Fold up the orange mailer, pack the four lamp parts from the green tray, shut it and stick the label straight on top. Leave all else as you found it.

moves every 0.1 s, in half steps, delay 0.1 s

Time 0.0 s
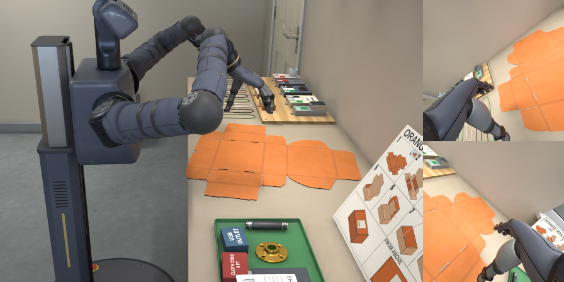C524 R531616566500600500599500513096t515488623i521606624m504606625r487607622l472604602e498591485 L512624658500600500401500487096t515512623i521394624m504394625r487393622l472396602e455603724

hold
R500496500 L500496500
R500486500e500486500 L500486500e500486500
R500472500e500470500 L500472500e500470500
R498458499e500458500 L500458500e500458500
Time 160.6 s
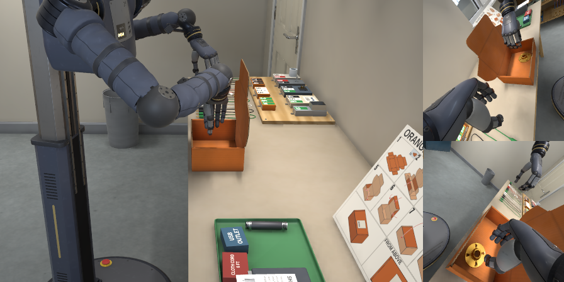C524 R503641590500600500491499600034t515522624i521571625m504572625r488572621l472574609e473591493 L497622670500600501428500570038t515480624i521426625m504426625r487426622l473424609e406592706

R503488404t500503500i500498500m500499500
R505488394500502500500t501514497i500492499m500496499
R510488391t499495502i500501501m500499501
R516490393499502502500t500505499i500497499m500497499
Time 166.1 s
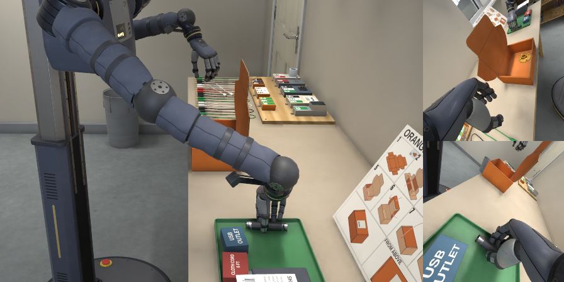C524 R538666495500600500500500600016t516531624i521562625m504562625r487560622l473560609e474587489 L496622670500600501428500570038t515480624i521426625m504426625r487426622l473424609e406592706

Ri499488496l500499500
Rt501520493i500487496m500495499
Rt500520493
hold
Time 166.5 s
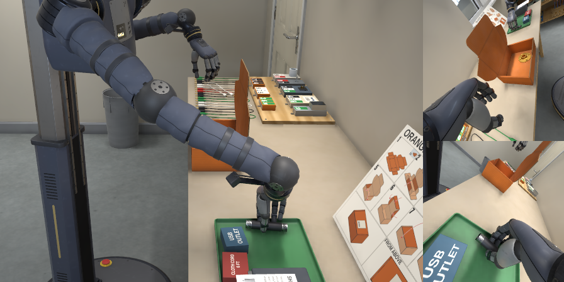C524 R538666495500600501500499600015t516533624i521563625m504562624r487560622l473559609e474587490 L496622670500600501428500570038t515480624i521426625m504426625r487426622l473424609e406592706

R501488498
R501462498
R500430500
R498408499
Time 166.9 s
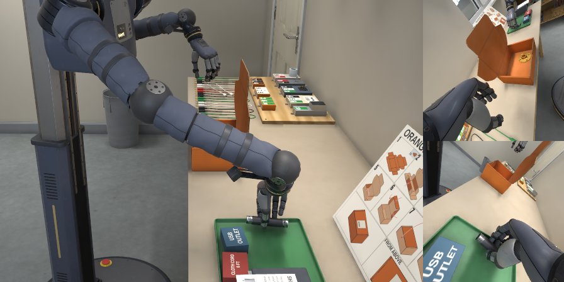C524 R538659495500600500500500600015t516533624i521563625m504562625r487560622l473559609e470584483 L497622670500600501428500570038t515480624i521426625m504426625r487426622l473424609e406592706

R497404503500498500500e474460453 L497498501
R495414509t499520493r501496499e481464462
R492434518e481474470
R485452531502498501500
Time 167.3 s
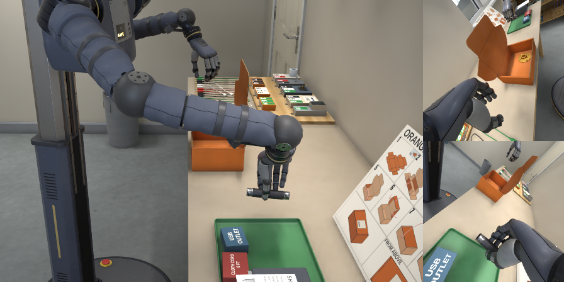C524 R537642496500600499499501600015t516532624i521563625m504562625r488560622l473559609e466578476 L496622670500600501428500570038t515480624i521426625m504426625r487426622l473424609e406592706

R476468547
R465482564
R456492580500498500500
R452498589
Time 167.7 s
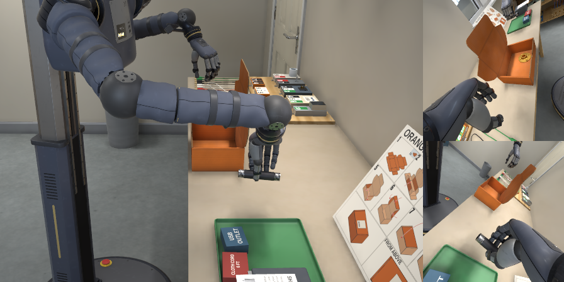C524 R531636508500600500498500600015t516532624i521563625m504562625r488560622l473559609e460577471 L496622670500600501428500570038t515480624i521426625m504426625r487426622l473424609e406592706

R450500595e482508492
R450500597502498501500e487504494
R450498597t498520493m501494498r500495498
R448500596500498500500
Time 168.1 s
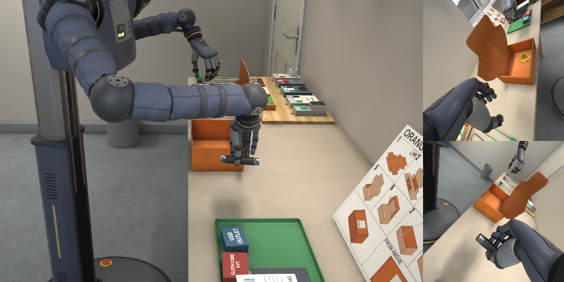C524 R519636531500600500496500600015t516532624i521562625m504561625r488560622l473559609e456579469 L496622670500600501428500570038t515480624i521426625m504426625r487426622l473424609e406592706

R450500597500498500500
R452500598502498501500
R459498600502498501500
R469498603500496500500
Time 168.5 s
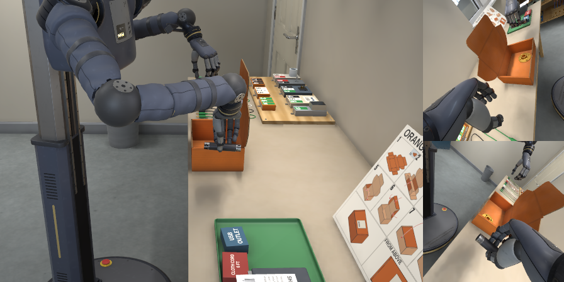C524 R509636553500600500495500600015t515532624i521562625m504561625r487560622l473559609e459583472 L496622670500600501428500570038t515480624i521426625m504426625r487426622l473424609e406592706

R484498607e549516549
R499500608e558514560
R509500609502498501500e558516571
R512498608e557516579
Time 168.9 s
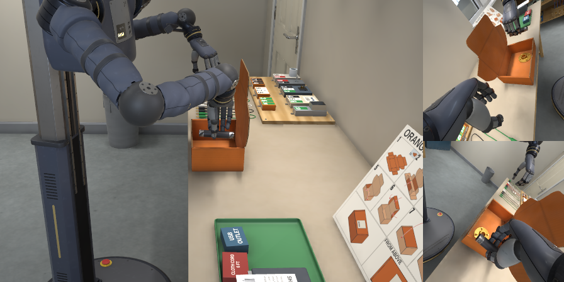C524 R507636576499600500493500600015t515532624i521562625m504561625r487560622l473559609e470586486 L496622670500600501428500570038t515480624i521426625m504426625r487426622l473424609e406592706

R512498606501498498500
R510500599501498498500
R509500584
R507506560
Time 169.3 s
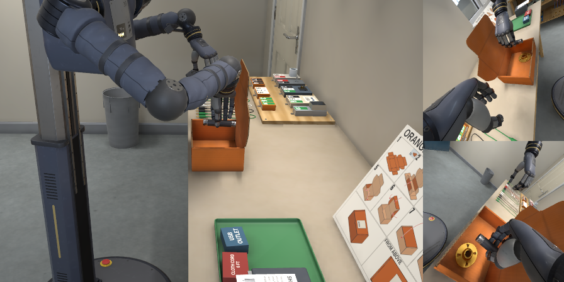C524 R509636595499600500491500600015t515532624i521562625m504561625r487560622l473559609e479589499 L496622670500600501428500570038t515480624i521426625m504426625r487426622l473424609e406592706

R504520537
R500538519
R499554508
R501566503
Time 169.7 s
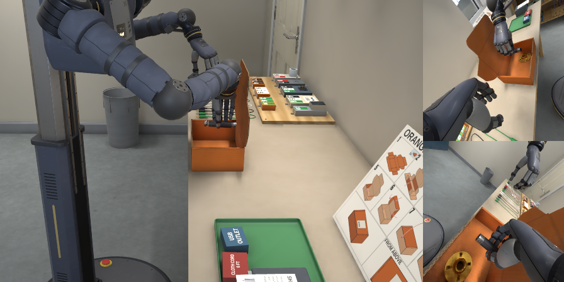C524 R510643603500600500491500600015t515532624i521562625m504561625r487560622l473559609e481591508 L496622670500600501428500570038t515480624i521426625m504426625r487426622l473424609e406592706

R500574500
R498574499
R498564499e489520513
R501552498t497520493m500494497r501495498
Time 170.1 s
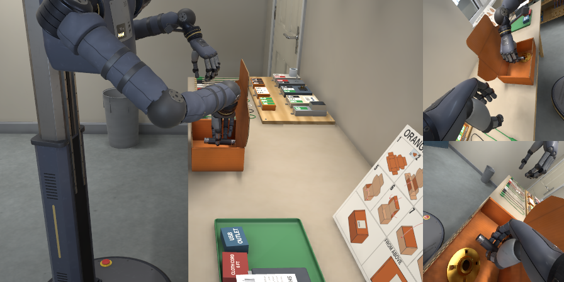C524 R510658603499600500491500600015t515532624i521562625m504561625r487560622l473559609e477598511 L496622670500600501428500570038t515480624i521426625m504426625r487426622l473424609e406592706

R501540498
R500530500
R500518500
hold
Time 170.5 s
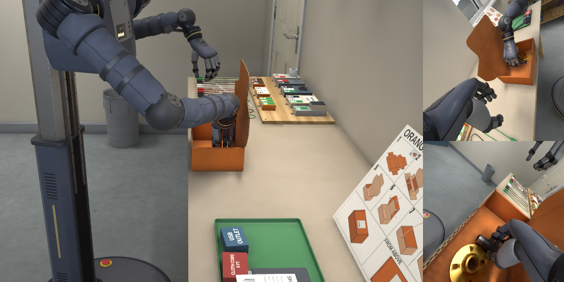C524 R511666603500600500491500600015t515531624i521562625m504561625r488559622l473559609e476601513 L496622670500600501428500570038t515480624i521426625m504426625r487426622l473424609e406592706

R499510497500498500500
hold
hold
hold
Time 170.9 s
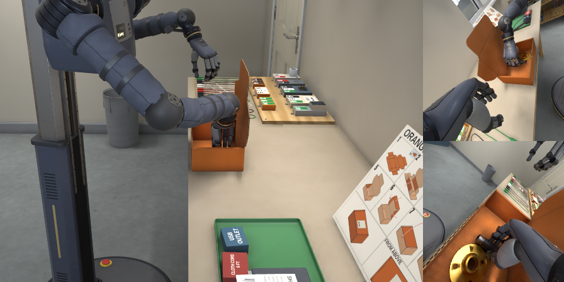C524 R510666603500600500491500600015t514532624i521562625m504561625r488559622l473559609e476601513 L496622670500600501428500570038t515480624i521426625m504426625r487426622l473424609e406592706

Rt499516495i499492497m500496498r500496498
Rt500505499i500497500m500499500r500499499
Rt500499500i500501500m500501500r500501500l500501500
Rt500498500i500502500m500502500r500502500l500502500
Rt500496500i500503500m500503500r500503500l500504500
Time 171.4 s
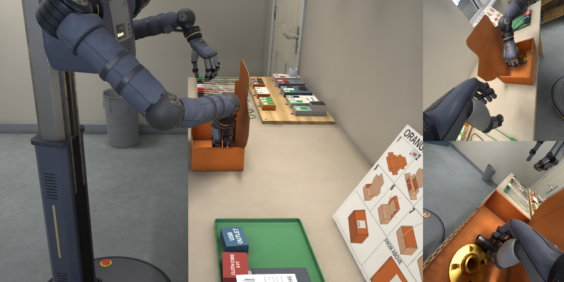C524 R511666603500600500491500600017t515531624i521563626m504562625r487561622l473559609e476601513 L496622670500600501428500570038t515480624i521426625m504426625r487426622l473424609e406592706

Rt499496500i500503500m500503500r500503500l500504500
Rt500495501
R499510497t500495501i500500499
Rt500494501
hold
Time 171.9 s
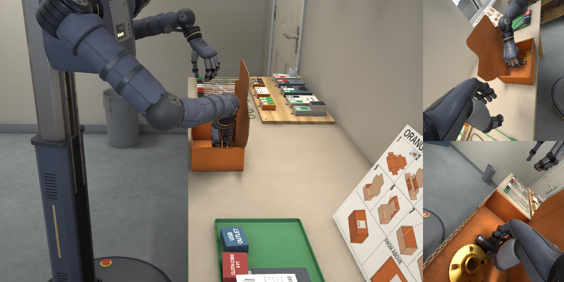C524 R511666603500600500491500600022t515530624i521566625m504566625r487564622l473564609e476601514 L496622670500600501428500570038t515480624i521426625m504426625r487426622l473424609e406592706

Rt499494501
Rt499493501
R500506494
R500486494t500493501
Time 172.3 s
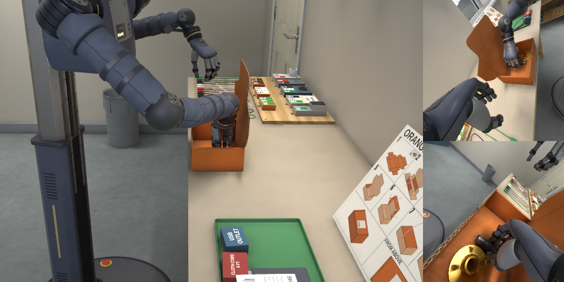C524 R510666604500600500491500600023t514528624i521566625m504566625r487564622l473564609e476601514 L496622670500600501428500570038t515480624i521426625m504426625r487426622l473424609e406592706

R500460494t500493502
R500428500t500499501r500501500l500501500
R500410500t500503500i500501501r500503500l500505500
R500410500t501505499m500501500
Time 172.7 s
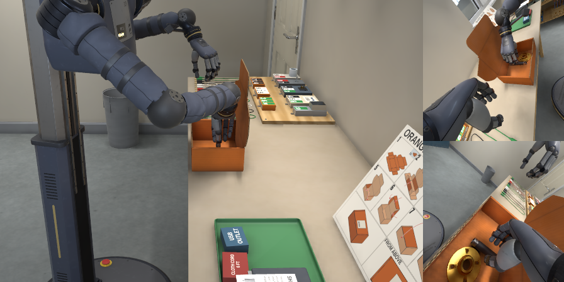C524 R511655603500600500491500600029t514522625i521566625m504566625r487565622l473564609e477598511 L496622670500600501428500570038t515480624i521426625m504426625r487426622l473424609e406592706

R498422499e522464486
R500450500
R500476500
hold
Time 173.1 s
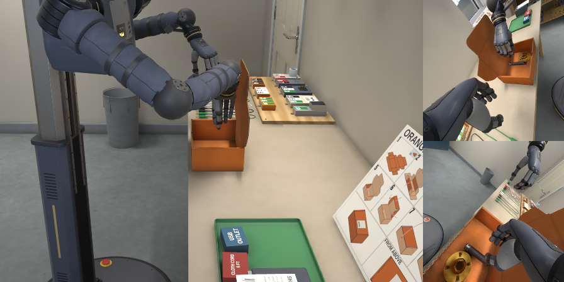C524 R510641603500600500491500600026t515526624i521567626m504567625r487567622l473569609e481591508 L496622670500600501428500570038t515480624i521426625m504426625r487426622l473424609e406592706

hold
hold
R497498467500510500500t500492500i500508500m500508500r500508500l500509500
R492494430500520500500t500484500i500516500m500517500r500516500l500516500
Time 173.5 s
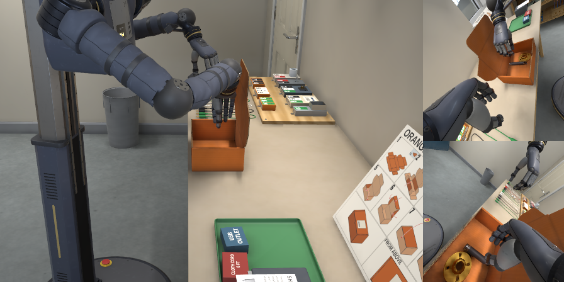C524 R510640601500600500493500600029t515525624i521569626m504569625r487569622l473571609e480591505 L496622671500600500428500570038t515480624i521426625m504426625r487426622l473424609e406592706

R489490403500528500500t500480500i500520500m500519501r500515501l500520500
R486490394500530500500m500514500r500514500
R486490392500532500500l500506499
R488490394499532502500r500505499
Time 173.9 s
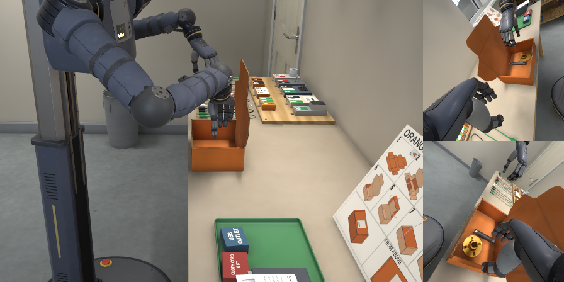C524 R508638578500600500516499599067t515506624i521588626m504588625r487588622l473590609e468589485 L496622670500600501428500570038t515480624i521426625m504426625r487426622l473424609e406592706

R490492395499532502500
R492492394500532500500
R497494391500530500500e426464432
R504496391500530500500
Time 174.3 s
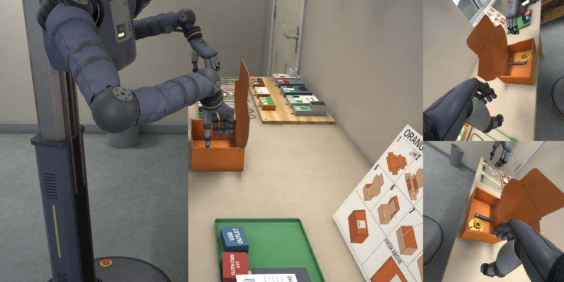C524 R506636555500600501539499592069t515505624i521588626m504589625r487589622l473589609e451583468 L496622670500600500428500570038t515480624i521426625m504426625r487426622l473424609e406592706

R510500391499532502500
R512500392499532502500
R514500393498532499500
R514502393498532499500
